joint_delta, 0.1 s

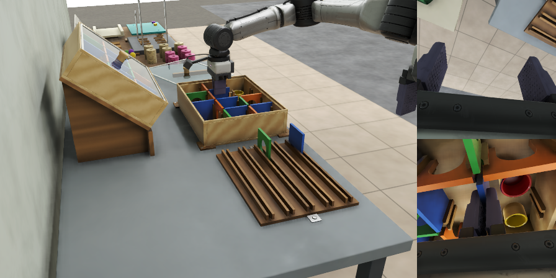R joints 109 99 -119 95 86 -81 12, 333 -656 871, -1 0 -100, -26 -96 1, 5. L joints 104 34 -85 114 106 -97 81, 436 107 1082, 0 0 -100, 0 -100 0, 94. Torso joints 267. Base. Camera 1001 388 1330, -45 -76 -46, -85 52 -2

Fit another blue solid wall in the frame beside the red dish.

R497498496496504508498515 B500500500
